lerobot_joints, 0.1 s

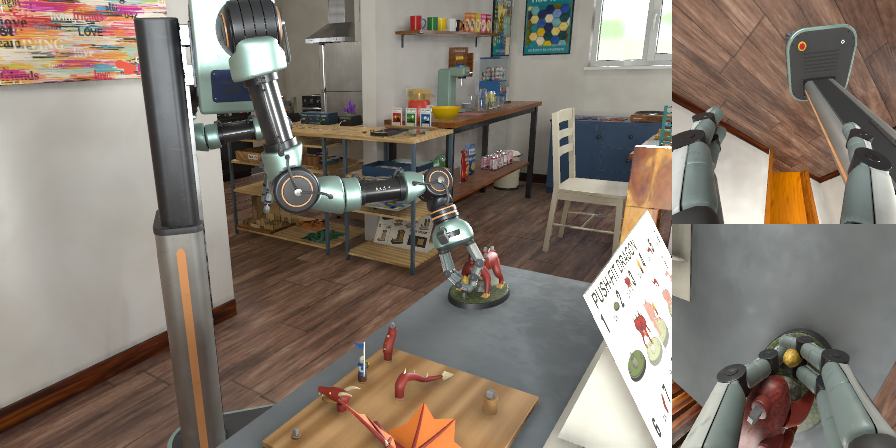R joints 6 1 85 -25 -79 -141, 497 -343 842, 20 -43 -88, -76 50 -42, 0, tips 0 -2 144, 12 3 146, -12 -3 143. L joints -44 9 141 9 -110 89, 135 249 917, -23 -1 -97, -15 -99 5, 126, tips 0 75 145, 12 -74 147, -12 -74 147. Torso joints 839. Base. Camera -54 -1336 1323, 23 93 -29, 97 -25 -3
{"right_j1.pos": 5.8, "right_j2.pos": 0.8, "right_j3.pos": 85.5, "right_j4.pos": -24.8, "right_j5.pos": -79.4, "right_j6.pos": -141.2, "right_grip.pos": 0, "right_thumb_x.pos": 0.0, "right_thumb_y.pos": -2.1, "right_thumb_z.pos": 143.8, "right_index_x.pos": 11.5, "right_index_y.pos": 3.2, "right_index_z.pos": 146.0, "right_middle_x.pos": -11.5, "right_middle_y.pos": -3.3, "right_middle_z.pos": 142.9, "left_j1.pos": -43.6, "left_j2.pos": 8.8, "left_j3.pos": 140.6, "left_j4.pos": 8.9, "left_j5.pos": -109.8, "left_j6.pos": 88.7, "left_grip.pos": 100, "left_thumb_x.pos": 0.0, "left_thumb_y.pos": 75.1, "left_thumb_z.pos": 145.5, "left_index_x.pos": 11.5, "left_index_y.pos": -74.0, "left_index_z.pos": 146.6, "left_middle_x.pos": -11.5, "left_middle_y.pos": -74.0, "left_middle_z.pos": 146.6, "t1.pos": 838.7, "forward.pos": 0.0, "left.pos": 0.0, "turn_left.pos": 0.0}

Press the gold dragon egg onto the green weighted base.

{"right_j1.pos": 5.8, "right_j2.pos": 0.8, "right_j3.pos": 84.7, "right_j4.pos": -24.8, "right_j5.pos": -78.7, "right_j6.pos": -140.8, "right_grip.pos": 0, "right_thumb_x.pos": 0.0, "right_thumb_y.pos": 8.3, "right_thumb_z.pos": 138.4, "right_index_x.pos": 11.5, "right_index_y.pos": -7.0, "right_index_z.pos": 140.9, "right_middle_x.pos": -11.5, "right_middle_y.pos": -7.3, "right_middle_z.pos": 141.7, "left_j1.pos": -43.6, "left_j2.pos": 8.8, "left_j3.pos": 140.6, "left_j4.pos": 8.8, "left_j5.pos": -109.8, "left_j6.pos": 88.7, "left_grip.pos": 100, "left_thumb_x.pos": 0.0, "left_thumb_y.pos": 75.2, "left_thumb_z.pos": 145.4, "left_index_x.pos": 11.5, "left_index_y.pos": -74.1, "left_index_z.pos": 146.5, "left_middle_x.pos": -11.5, "left_middle_y.pos": -74.1, "left_middle_z.pos": 146.5, "t1.pos": 838.7, "forward.pos": 0.0, "left.pos": 0.0, "turn_left.pos": 0.0}
